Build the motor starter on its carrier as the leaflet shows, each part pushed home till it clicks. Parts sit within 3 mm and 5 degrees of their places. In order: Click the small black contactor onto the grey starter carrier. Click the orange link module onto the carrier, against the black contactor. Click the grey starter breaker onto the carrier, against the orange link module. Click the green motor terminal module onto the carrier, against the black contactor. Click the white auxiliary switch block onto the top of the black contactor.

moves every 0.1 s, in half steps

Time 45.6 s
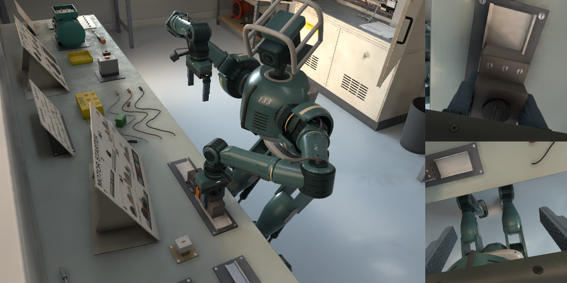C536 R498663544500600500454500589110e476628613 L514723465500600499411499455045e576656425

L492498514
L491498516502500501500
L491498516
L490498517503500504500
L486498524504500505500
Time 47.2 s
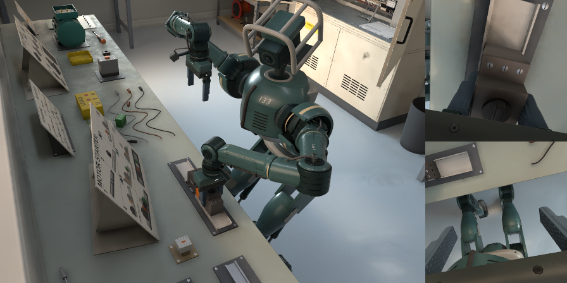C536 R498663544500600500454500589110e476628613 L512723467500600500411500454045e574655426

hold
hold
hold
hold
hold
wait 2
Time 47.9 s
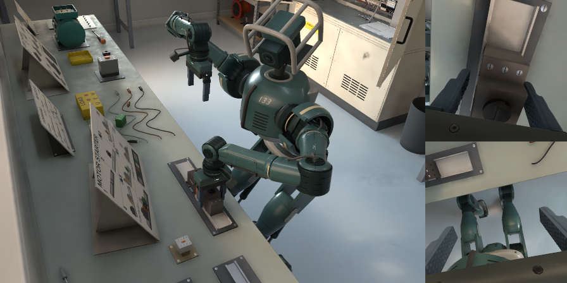C536 R498663544500600500454500589110e476628613 L513723467499600498411499454068e574655426

R486506508500500500460 L500488500
R468516517500502500460 L500472500
R443528528500510500461 L499446502
R424538538500516500500 L498426499
R416544545500520500500 L490420485
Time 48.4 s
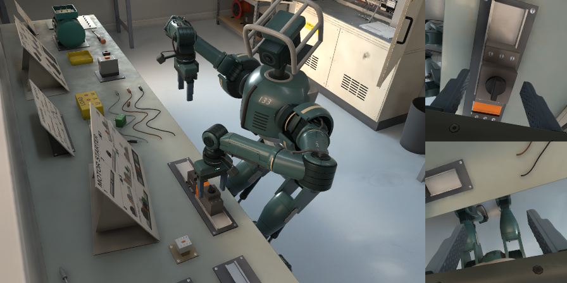C536 R486669550500600500460500592079e473635621 L513712467499600498411499454068e575651427

R412544547500524500500 L480424466503500499500e505474507
R410544546502526501500 L468444446
R411544545502524501500 L461466430
R410546544499524502500 L457480426
R409546545499524502500e506530535 L460484432
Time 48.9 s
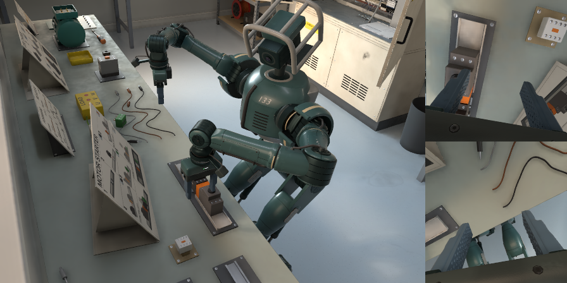C536 R459683564500600500485500599067e473647634 L502698449500600500411500454068e574648428

R410544546500524500500 L471486450
R411542545502526501500 L482492467
R411544545501526503500 L490496485
R411544545499524502500
R411548545500524500500
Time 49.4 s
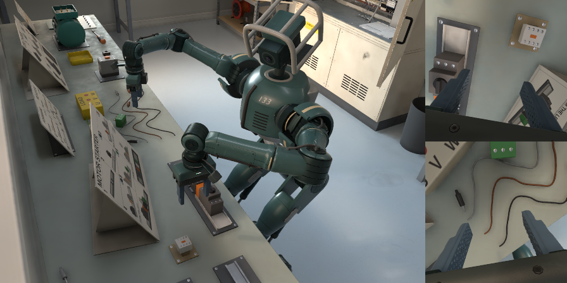C536 R434695577501600500509500600067e473655639 L499696444500600500411500454068e572648429

R415552542502524501500
R426564534501518503500e494514494
R442572527499512502500
R463560516
R485544506 L500500500
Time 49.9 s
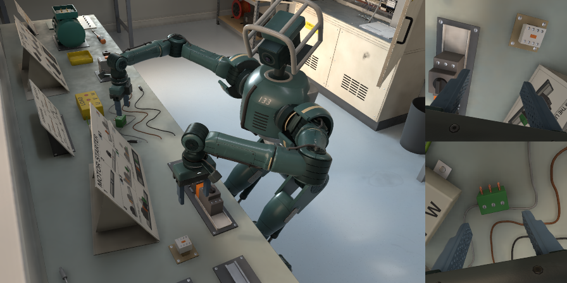C536 R419711585501600500521500598067e471660638 L499696444500600499411499454068e572648429

R497522501
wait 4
R501498498
hold
hold
R499500497
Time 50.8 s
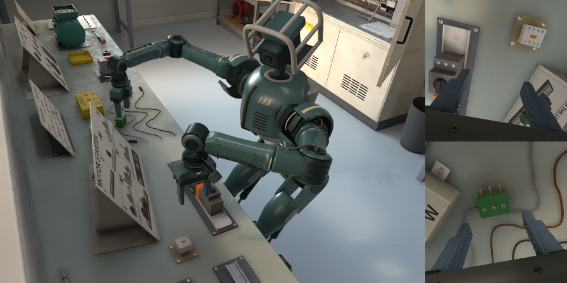C536 R419714585500600500521500598067e471661638 L499697443500600499411499454068e572648429

hold
R500500500
R499506502
R495518502
R491534500
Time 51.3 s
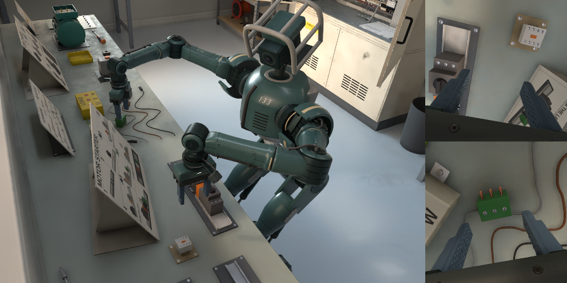C536 R418715585500600500521500598067e471662638 L499696443500600499411499454068e572648429

R489550499500502500500
R493550501500502500490
R497538501
R500522500
hold
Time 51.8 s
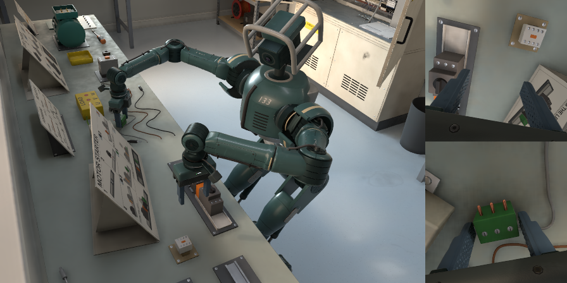C536 R416726585500600500522500597057e470666637 L499697443500600499411499454068e572648429

R500502500
R500500500500500500460
R500500500500500500460
R500500500500500500460
R500500500500500500490
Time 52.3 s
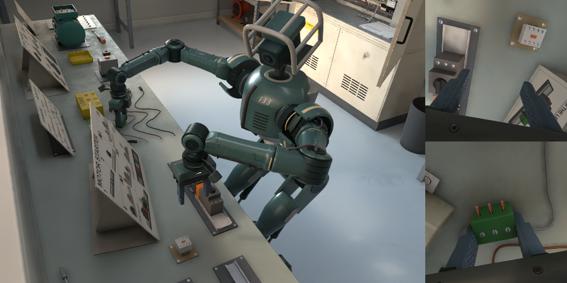C536 R416726585500600500522500597044e470666637 L499697443500600499411499454068e572648429

R500500500500500500490
R500500500500500500490
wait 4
R500484500
R500462500
R502432497e504472500
R507410492500498500500e503464495
